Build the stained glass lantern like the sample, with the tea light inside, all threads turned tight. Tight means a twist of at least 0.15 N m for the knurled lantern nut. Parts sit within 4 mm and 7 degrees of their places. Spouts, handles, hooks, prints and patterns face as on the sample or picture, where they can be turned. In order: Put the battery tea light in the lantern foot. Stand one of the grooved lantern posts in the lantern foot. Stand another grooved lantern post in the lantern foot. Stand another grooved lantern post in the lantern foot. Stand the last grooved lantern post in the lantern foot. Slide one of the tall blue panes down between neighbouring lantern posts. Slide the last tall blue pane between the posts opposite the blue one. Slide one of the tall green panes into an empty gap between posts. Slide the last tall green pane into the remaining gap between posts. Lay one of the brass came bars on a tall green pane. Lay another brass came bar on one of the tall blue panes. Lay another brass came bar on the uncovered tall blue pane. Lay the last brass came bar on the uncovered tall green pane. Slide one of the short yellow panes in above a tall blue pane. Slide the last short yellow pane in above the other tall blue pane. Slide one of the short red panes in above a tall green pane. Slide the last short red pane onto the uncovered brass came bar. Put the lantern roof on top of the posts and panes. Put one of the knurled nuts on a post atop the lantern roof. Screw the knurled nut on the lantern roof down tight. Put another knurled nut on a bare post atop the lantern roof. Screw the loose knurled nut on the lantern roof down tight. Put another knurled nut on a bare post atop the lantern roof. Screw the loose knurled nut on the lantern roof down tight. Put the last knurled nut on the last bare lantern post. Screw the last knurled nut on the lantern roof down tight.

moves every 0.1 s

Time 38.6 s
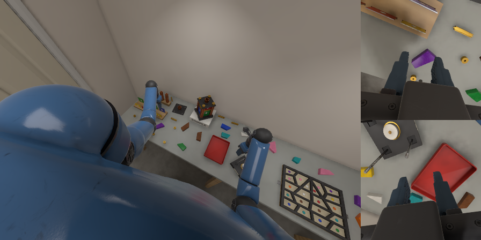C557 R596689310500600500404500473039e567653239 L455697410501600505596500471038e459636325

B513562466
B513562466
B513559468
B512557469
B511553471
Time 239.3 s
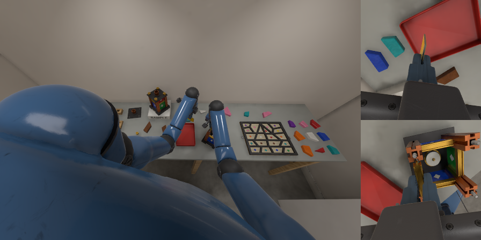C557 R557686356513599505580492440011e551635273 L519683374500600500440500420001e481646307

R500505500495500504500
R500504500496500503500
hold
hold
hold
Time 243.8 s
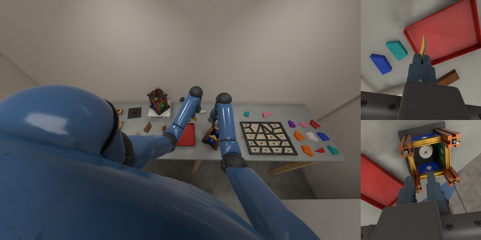C557 R563675354506600496580493441021e555631278 L526681374500600500441500420001e485645308

R540489480 L545484496
R544501478 L550483494
R544508477 L550485492
R542513478 L549488488
R540515479 L548492484
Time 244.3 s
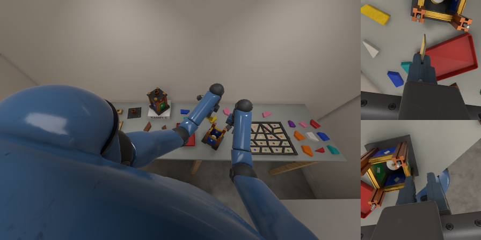C557 R586678342506600496580493441021e564638269 L552673369500600500440500420001e499637312

R540515479 L546496479
R538515480 L543500476
R531513484 L535501479500500500500
R522509489 L525501484
R511504494 L512501492
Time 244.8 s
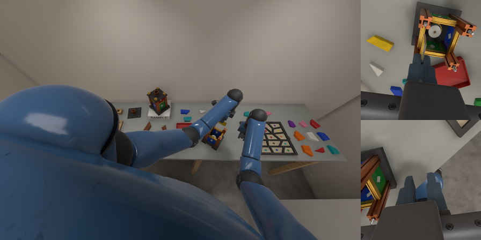C557 R602685333506600496580493441021e571641262 L571673359499600500440500420001e510631310

L503500498
hold
hold
L499499500
hold
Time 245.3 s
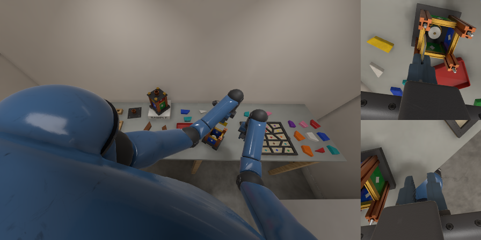C557 R603685333506600496580492441021e571641262 L572673358500600500441500420001e511631309

L500501500500500499500
L500505500499500498500
L499509500498500497500
L499511500497500496500
L499510500
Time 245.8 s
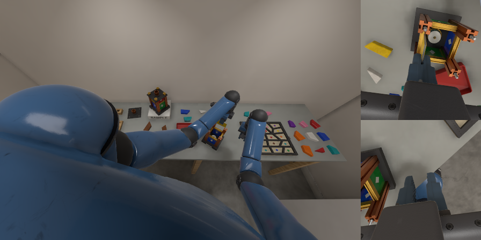C557 R603685333506600496580492441021e571641262 L572677358505600496440500420001e509632310

L500508500499500499500
L500506499
L500504500
hold
L499500501
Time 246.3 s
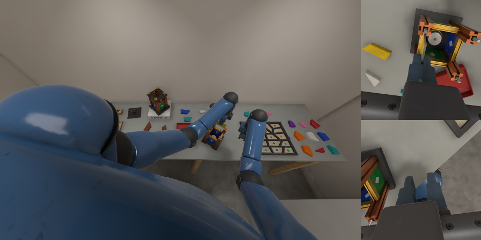C557 R603685333506600496580492441021e571641262 L572680359505600496440500420001e508632310

L498501501501500501500
L499504500502500503500
L501505499502500503500
L501502499502500502500
hold
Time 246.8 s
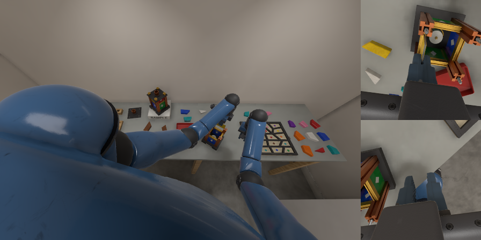C557 R603685333506600496580492441021e571641262 L572682359501600499440500420001e509632309

hold
hold
L499504500500500501500
L499509499501500502500
L500513499
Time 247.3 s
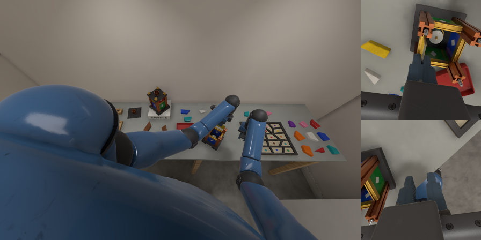C557 R603685333506600496580492441021e571641262 L571684358500600500440500420001e510632309

L500515500
L500514500
L499512500
L499509500
L500506500
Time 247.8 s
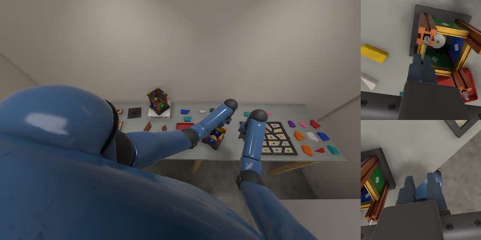C557 R603685333506600496580492441021e571641262 L571691359500600500440500420001e509632308

L500504500
hold
hold
L499499500500500500512
hold
hold
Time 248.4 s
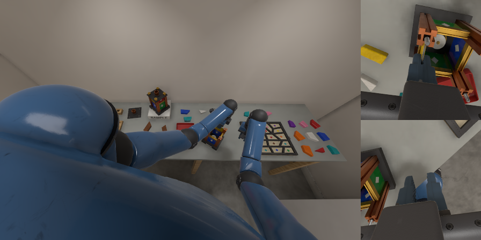C557 R603685333506600496580492441021e571641262 L571692359500600500440500420001e509632308

L500500500
hold
hold
hold
hold
R493502493 L500488500
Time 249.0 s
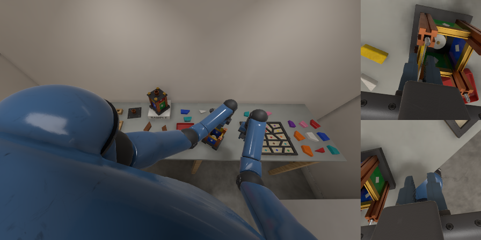C557 R602685332506600496580492441021e571641262 L571691359500600500440500420013e509632308

R485505485 L500475500
R477507477 L501463501
R471509471 L504455503500500500505
R467511468 L510452508
R467512468 L516456512500500501508
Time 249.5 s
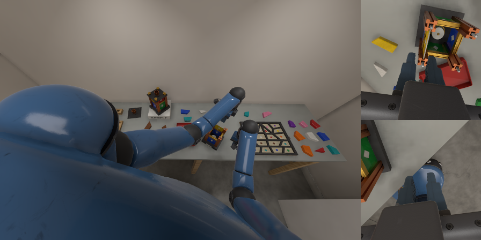C557 R588690318507600496580492441021e564650248 L575669362500600500440500420021e513628311

R468512469 L516466512
R469511470 L513477510500500500500
R475508476 L506488506
R482506483
R490503491
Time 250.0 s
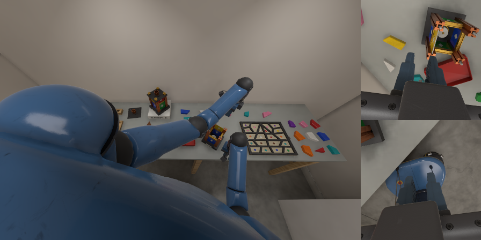C557 R574695305507600496580492441021e557655232 L579661365500600500440500420021e519619316

L500500500
hold
hold
hold
hold
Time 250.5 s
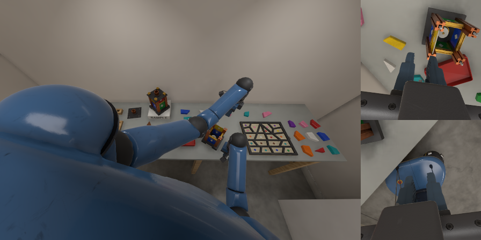C557 R574695305506600496580492441021e556656231 L579661365500600500440500420021e518619316

B501504505
B502510513
B503517522
B505524531
B506531540
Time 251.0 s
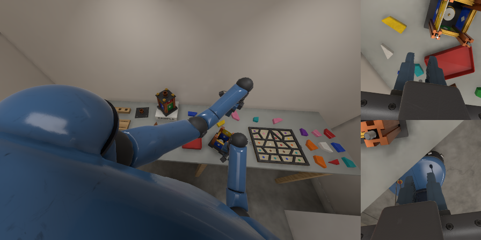C557 R573695306506600496580493441021e557656230 L579661365499600500440500420021e520619315

B507537547
B507543554
B507547560
B507551566
B508555571
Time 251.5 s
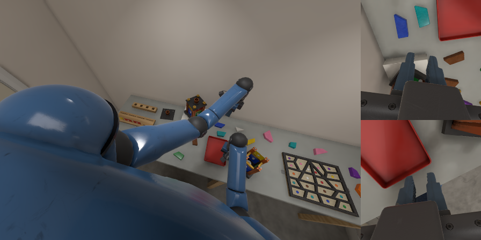C557 R573695305506600496580493441021e558656228 L579661365499600500440500420021e523619313

B509558575
B509560578
B509561579
B509562580
B508562579
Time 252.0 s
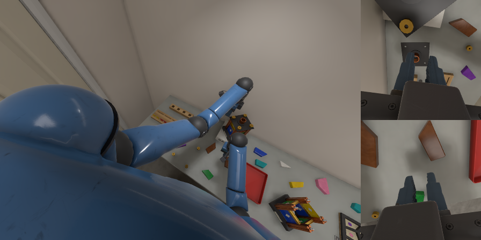C557 R574695305506600495580492441021e559655226 L579661365499600500440499420021e523619312

B508561578
B508558575
B508555572
B508551567
B508547561
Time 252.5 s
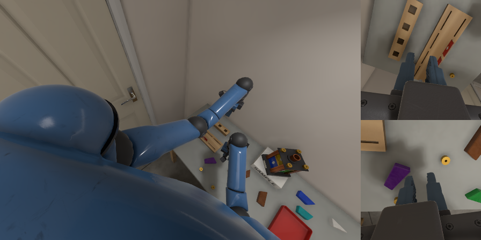C557 R574695305506600495580492441021e559655227 L579661365500600500440500420021e523619313

B507542555
B507537548
B506531541
B505525532
B503518523
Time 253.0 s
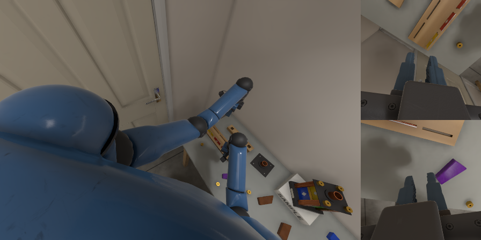C557 R574695305507600495580492441021e558655229 L580661364500600500440500420021e521619314

B502511515
hold
hold
hold
hold
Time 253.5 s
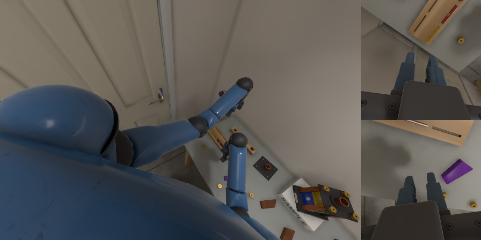C557 R573695306506600496580492441021e556656232 L579661365500600500440500420021e518619316

hold
hold
hold
hold
hold
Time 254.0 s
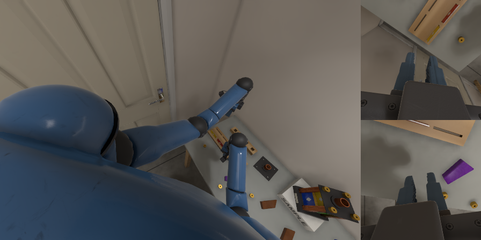C557 R574695305506600496580492441021e557656231 L579661365500600500440500420021e519619316

hold
L497511498500503500500
L493524496500507500500
L489537494500511500500
L488545492500513500500
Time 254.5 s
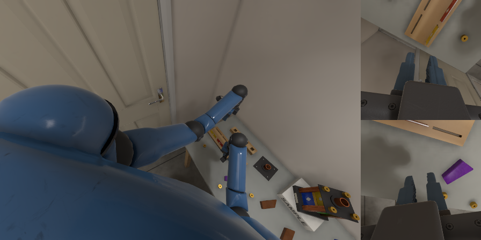C557 R574695305506600496580492441021e556656231 L576673363499600500431500428021e516624313

L487550491500514500500
L487551490500515499500
L487550491500515499500
L487548491500514500500
L490539493500511500500
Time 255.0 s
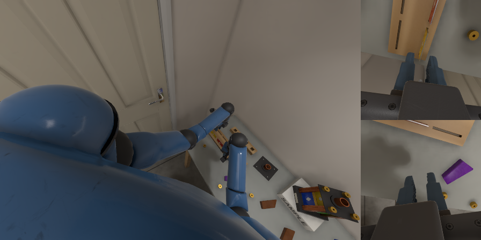C557 R574695305506600496580492441021e556656231 L569701358499600499414499449021e508634308

L493528495500508499500
L496514497
L498504498500501500500
hold
hold
L500507503
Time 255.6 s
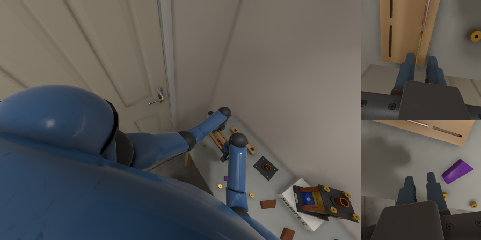C557 R574695305506600496580492441021e556656231 L567706357500600499411500454021e506636307

L500514505
L499518504
L499521502
L500518501501500500500
L500511500
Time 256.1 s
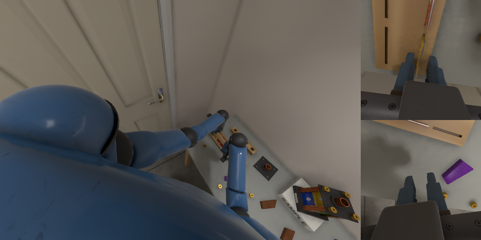C557 R574695305506600496580492441021e556656231 L567716359500600500411500454021e509632310

L500505499
L500501500
hold
L500500500500500500478
hold
hold
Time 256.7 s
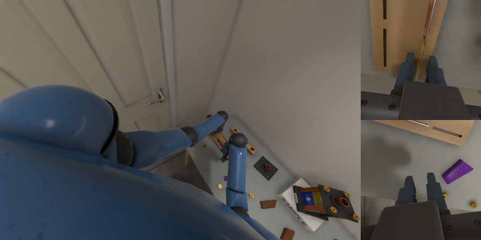C557 R574695305506600496580492441021e556656231 L567717359500600500411500454021e510631310

hold
hold
hold
hold
hold
R500501504500496500500 L500487500
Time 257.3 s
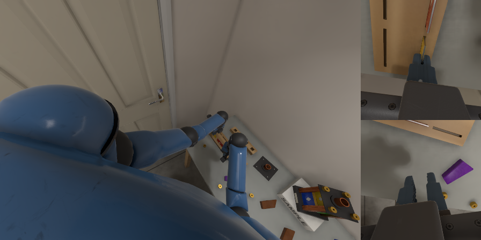C557 R574695305506600496580492441021e556656231 L567717359500600500411500454001e510631310

R501503509500491500500 L499474501
R501504514501487501500 L495462504
R501505518501484501500 L490455510
R501506519500483501500 L482457518
R501506520500482501500 L476463525
